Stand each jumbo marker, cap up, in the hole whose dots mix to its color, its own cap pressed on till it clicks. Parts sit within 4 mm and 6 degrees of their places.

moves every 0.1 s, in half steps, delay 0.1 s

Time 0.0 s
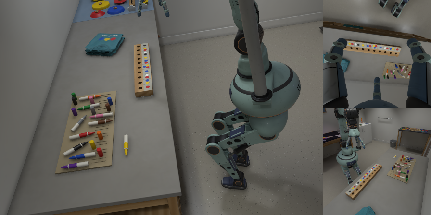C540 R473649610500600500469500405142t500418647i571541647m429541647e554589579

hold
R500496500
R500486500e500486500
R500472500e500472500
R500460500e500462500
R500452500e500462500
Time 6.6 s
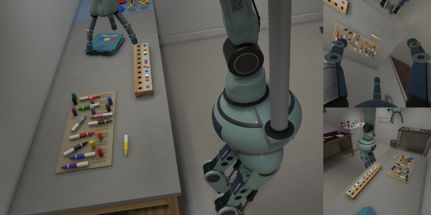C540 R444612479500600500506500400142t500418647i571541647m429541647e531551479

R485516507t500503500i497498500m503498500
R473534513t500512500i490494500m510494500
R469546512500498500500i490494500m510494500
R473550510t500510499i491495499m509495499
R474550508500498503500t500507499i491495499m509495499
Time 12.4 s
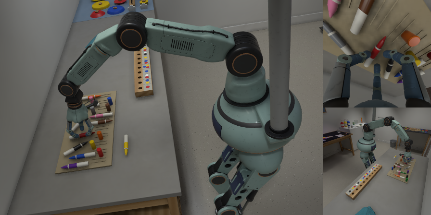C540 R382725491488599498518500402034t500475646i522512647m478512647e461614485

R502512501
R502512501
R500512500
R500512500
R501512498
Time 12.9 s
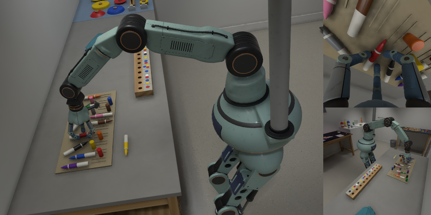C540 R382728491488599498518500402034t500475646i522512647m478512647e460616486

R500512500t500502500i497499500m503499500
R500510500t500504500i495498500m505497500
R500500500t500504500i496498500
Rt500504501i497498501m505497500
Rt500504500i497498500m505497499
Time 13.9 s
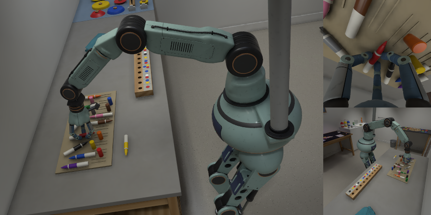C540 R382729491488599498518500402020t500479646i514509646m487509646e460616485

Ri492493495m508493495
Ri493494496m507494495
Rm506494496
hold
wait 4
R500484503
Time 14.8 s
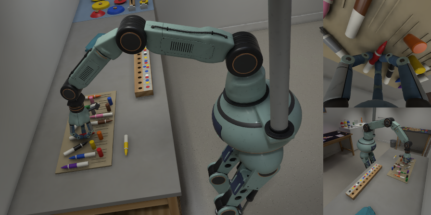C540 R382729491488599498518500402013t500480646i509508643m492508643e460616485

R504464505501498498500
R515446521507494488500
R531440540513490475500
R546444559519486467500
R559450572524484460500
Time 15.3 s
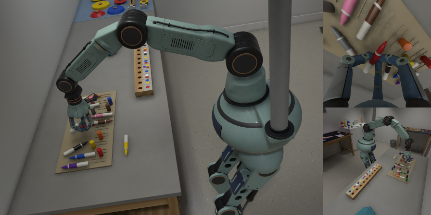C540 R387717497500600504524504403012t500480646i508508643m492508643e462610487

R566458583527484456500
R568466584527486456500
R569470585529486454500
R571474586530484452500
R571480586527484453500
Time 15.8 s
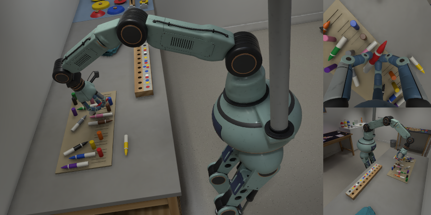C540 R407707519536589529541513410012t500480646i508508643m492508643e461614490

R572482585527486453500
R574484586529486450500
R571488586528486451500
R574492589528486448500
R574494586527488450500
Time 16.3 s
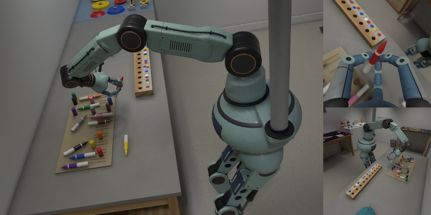C540 R427702543563557553558512419012t500480646i508508643m492508643e460621495

R570504581528488448500
R558516570527486450500
R535528543521488461500
R515532516514492473500
R503522502508496486500
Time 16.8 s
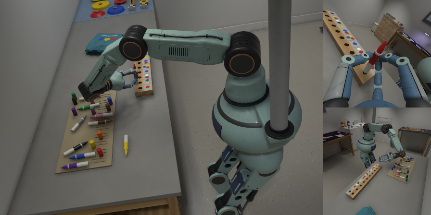C540 R441704560572516568568502427012t500480646i508508643m492508643e458637500

R501510498504498495500
hold
R500500500
hold
hold
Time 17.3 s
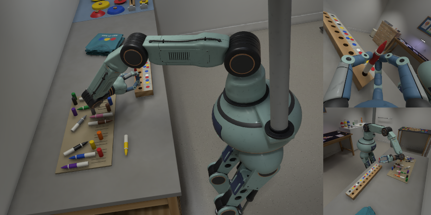C540 R442706560571511569569501428012t500480646i508508643m492508643e458639500

hold
R500502500
R500508497501500498500
R501510496
R501512496504500498500
R500512497
R500510497
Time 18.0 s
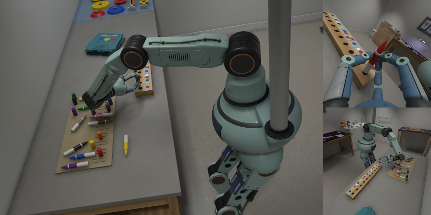C540 R442708559572509569569501428012t500480646i508508643m492508643e458643499

R503506500
R504506501
R503506502
R502506501
R500506500
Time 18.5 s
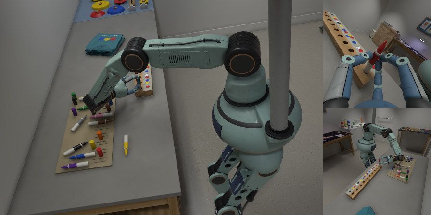C540 R442710559572509569569501428012t500480646i508508643m492508643e458644499

R498508499
R498510499
R500510500
R500510500
R500512500
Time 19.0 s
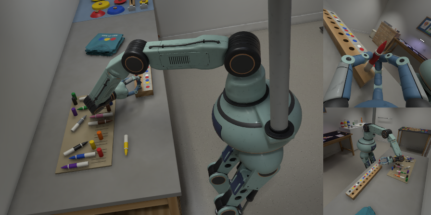C540 R442712559572509569569501428012t500480646i508508643m493508643e458647499

R500512500
R500512500
R500512500
R500512500
R500512500
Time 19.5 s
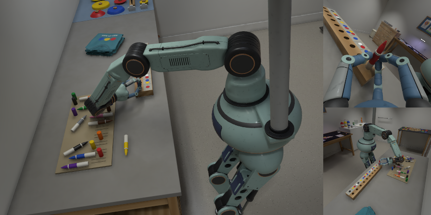C540 R442715559572509569569501428012t500480646i508508643m493508643e458650499

R500508500
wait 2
Rt500509496
Rt500506497i501497499m499497499
R499498502t500499499i508501502m492501502
Rt500495500i513504503m486504503
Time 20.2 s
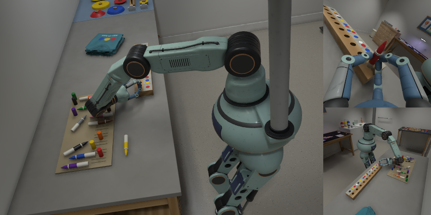C540 R442717559572509569569501428013t500480646i509508643m492508643e458651499

R500496500t500495500i513504503m486504503
R500494497i509504502m489504502
R491490489499500504500i504502501m491503502
R482486477499502509500m493502501
R470480453493508520500m498501500
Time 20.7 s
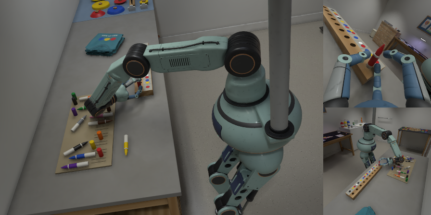C540 R441715557571511569569502428036t500474646i522513646m477513647e458649498

R462476430488512533500m501500500
R458476408485516544500m503499500
R459480393483520547500t500504500i497498500m505498500
R458484388482520549500t500501500i498499500m502499499
R458488385480522547500t500504499i494497498m506497498
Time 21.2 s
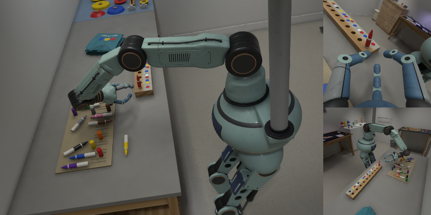C540 R430710534570544557556516419033t500476646i521512647m479512647e457631488

R459490383480522547500t500501500i498499499m502498499
R463492384481522546500t500504499i495497498m506496498
R464494382481524546500t500500501i500500501m500500501
R464496382480524545500t500503499i496497499m504498499
R465498385480524545500t500499501i502501502m498502502
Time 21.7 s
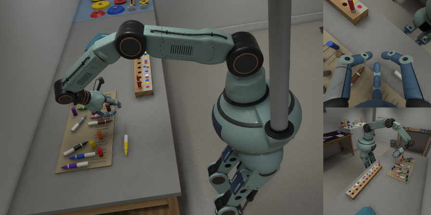C540 R418709502552578534530521407024t500479646i517510645m483510645e461613478

R466500384480524545500i502501501
R466504381480524545500
R468510385480524545500
R473522401481524543500m499500500
R478530422481524540500
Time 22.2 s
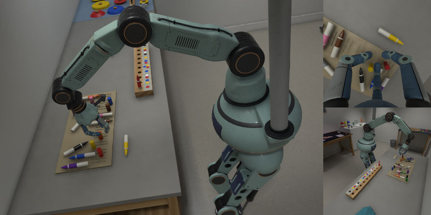C540 R408711471521597511503511401027t500478647i519511647m482511647e467600470

R489536455484520533500
R498534486489514522500
R500522500495508511500
hold
hold
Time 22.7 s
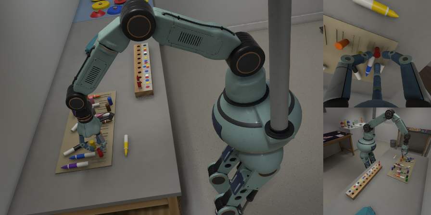C540 R405718462500600500488500401027t500478647i519511647m481511647e469597469

hold
hold
R502512501
R500522500
R500526500
R500524500t500505500i496498500m505497500
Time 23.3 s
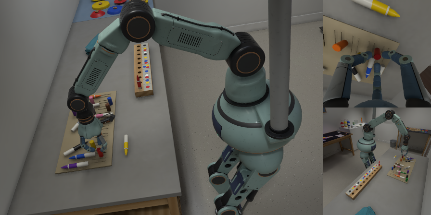C540 R405721462500600500488500401027t500478647i519511647m481511647e468599469

R500518500
R500510500t500505500i496498500m505497500
Rt500505500i496498500m505497500
Rt500505500i496498500m505497500
Rt500504498i494497497m506496497
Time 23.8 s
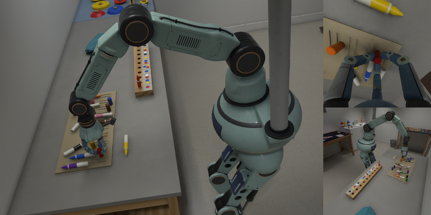C540 R405724462500600500488500401017t500484647i515509647m486508647e467601469

Rt500514492i482489489m518489488
Rt500522485i472483478m528484477
Rt500525484i470482476m531483475
R500496500
R502482501
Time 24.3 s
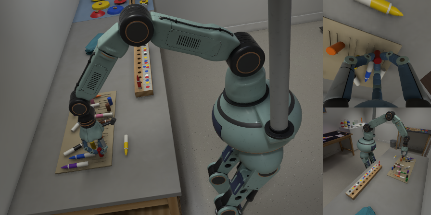C540 R405724462500600500488500401012t500486646i513508646m488507646e467601469

R502466507499502502500
R510448527499508502500
R519440551500514500500
R526440576500520500500
R532448595501524498500
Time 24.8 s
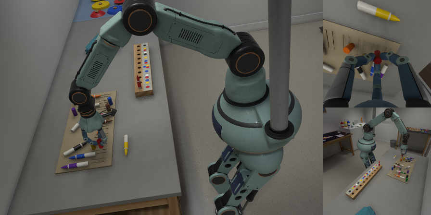C540 R408712470499600500481500402012t500486646i513508646m488507646e473589475

R538456604500524497500
R538460607500524497500
R539462610501524498500i471480476m527485478
R541468609501524498500t500518488i479485481m519490484
R541470609501526498500i479485482
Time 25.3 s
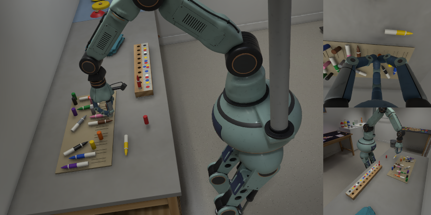C540 R419701498500600500459500409000t500491643i505506642m497500640e482579489

R531478590501520498500t500498503i504500504m495504506
R515490543
R503498510503502500500t500499503i502499504m496504506
Rt500503501i498498501m500501503
R498500499t500504500i497497500m503499501
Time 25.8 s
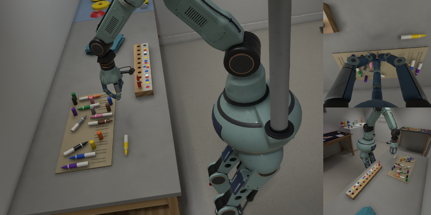C540 R424697513500600500449500414004t500489647i509506647m493504646e486576494

Rt500505500i495497500m504498500
R500500500t500506497i493495496m508496495
Rt500516491i480488486m520488485
Rt500511494i486492491m515491491
Rt500504498i495497497m506497497
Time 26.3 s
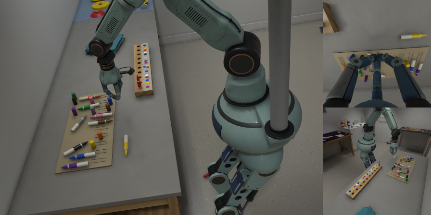C540 R424697513501600501449501414000t500493646i506503647m495503647e486576494

hold
Rt500503498m506497497
Ri495497497
Rm506497497
hold
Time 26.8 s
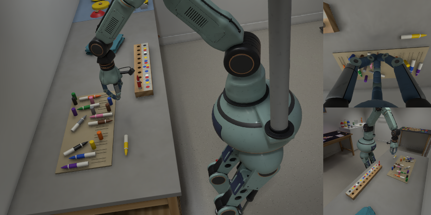C540 R424697513501600501449501414000t500492647i507503647m494503647e486576494

hold
hold
Ri495497497
Rm505497497
hold
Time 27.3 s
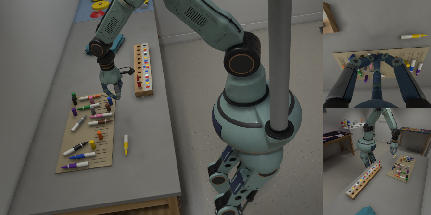C540 R424697513501600501449501414000t500492647i507503647m494503647e486576494

hold
hold
hold
hold
hold
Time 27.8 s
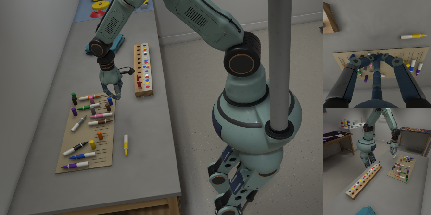C540 R424697513501600501449501414000t500492647i507503647m494503647e486576494

hold
Ri496497497
Rm505498497
hold
hold
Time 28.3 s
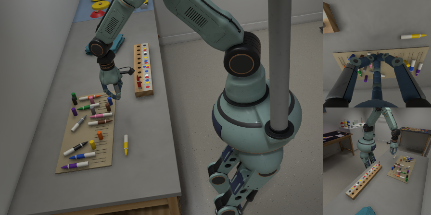C540 R424697513501600501449501414000t500492647i507503647m494503647e486576494

hold
hold
Rt500503498
hold
hold
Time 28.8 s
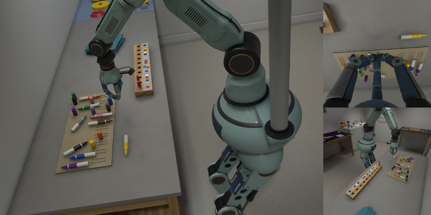C540 R424697513501600501449501414000t500492646i507503647m494503647e486576494

hold
hold
hold
hold
hold
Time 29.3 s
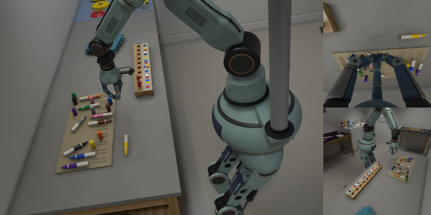C540 R424697513501600501449501414000t500492646i507503647m494503647e486576494

hold
hold
hold
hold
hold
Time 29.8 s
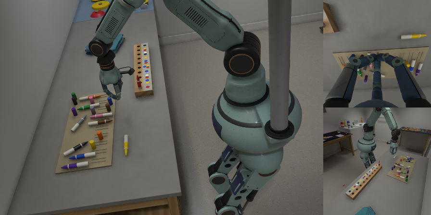C540 R424697513501600501449501414000t500492646i507503647m494503647e486576494

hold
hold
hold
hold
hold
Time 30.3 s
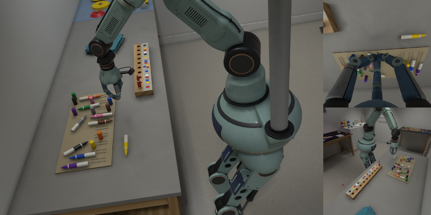C540 R424697513501600501449501414000t500492646i507503647m494503647e486576494

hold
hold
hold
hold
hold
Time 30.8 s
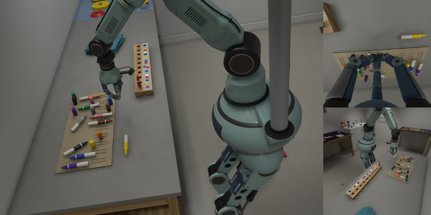C540 R424697513501600501449501414000t500492646i507503647m494503647e486576494

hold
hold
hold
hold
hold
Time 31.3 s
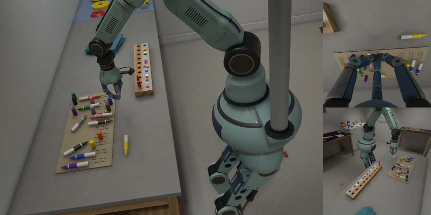C540 R424697513501600501449501414000t500492646i507503647m494503647e486576494

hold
B495497496
B489493491
B481489485
B474485480
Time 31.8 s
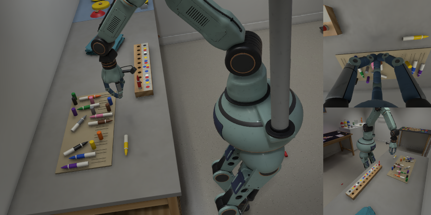C540 R429697518501600501447501415000t500492646i507503647m494503647e490576498

B467481474
B462478470
B456475466
B451472462
B447470458
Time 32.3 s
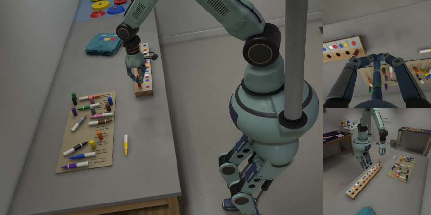C540 R456697545501600501437501422000t500492646i507503647m494503647e514576518

B444468456
B440467453
B439466452
B439466452
B438466452
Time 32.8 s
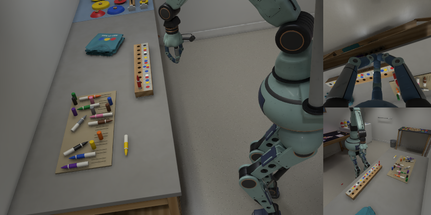C540 R501697579501600500425501434000t500492646i507503647m494503647e553576541

B439466452
B440467453
B442468455
B446470458
B450472460
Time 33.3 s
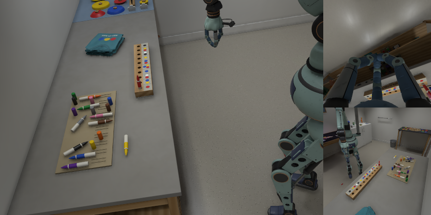C540 R550697603501600500415500448000t500492646i507503647m494503647e595576557

B455474464
B460477469
B467481474
B472484478
B479487483
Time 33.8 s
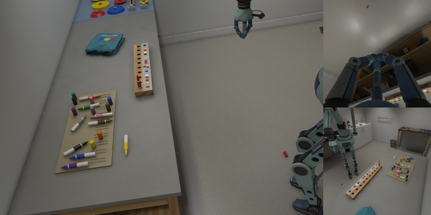C540 R584697614501600500409501458000t500492646i507503647m494503647e623576564

B486491489
B493496494
hold
hold
hold
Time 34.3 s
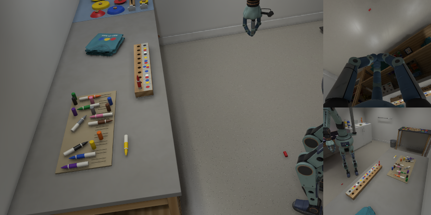C540 R590697616501600500408501460000t500492646i507503647m494503647e628576565

hold
hold
hold
hold
R500502500
R503508500
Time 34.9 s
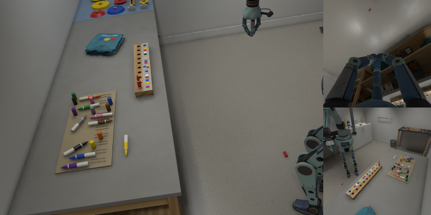C540 R590697616501600500408501460000t500492646i507503647m494503647e628576565

R504516498m504498497e501518498
R501526498e504532495
R502534497e505544494
R501532498500500500500e506546492
R500542500e504550495
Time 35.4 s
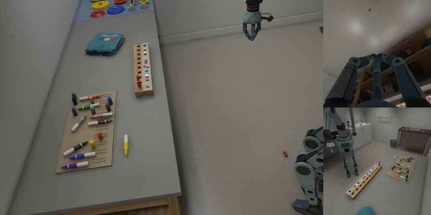C540 R591705615501600500408501460000t500492646i507503646m494503646e629585564

R499550502e501552498
R498546503e501548498
R497542500e502546497
R498540499e502544497
R500538500e502542497
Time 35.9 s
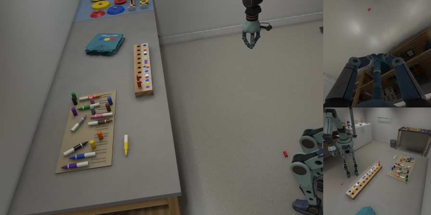C540 R590717616501600500408501460000t500492646i507503646m494503646e629598563

R499538502e501542498
R499540502e500542500
R499540502e500540500
R500538500e500538500
R500538500e500538500
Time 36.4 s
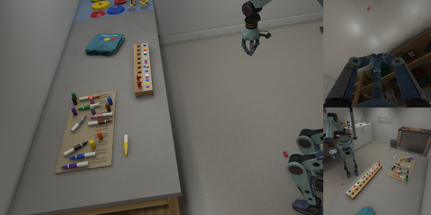C540 R590728616501600500408501460000t500492646i507503646m494503646e629609563

R500544500e497540500
R499538502e498538499
R499542502m505497498e498540499
R500540500e498540499
R500544500e497542500
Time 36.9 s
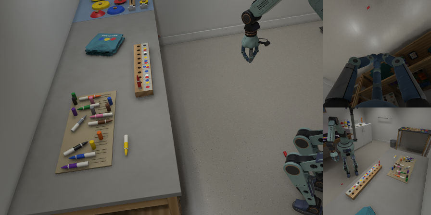C540 R590739616501600500408501460000t500492646i507503646m494503647e629620563

R499544502e497540500
R499542502e497540500
R500542500e496540499
R498542499e496540499
R498540499e496538499
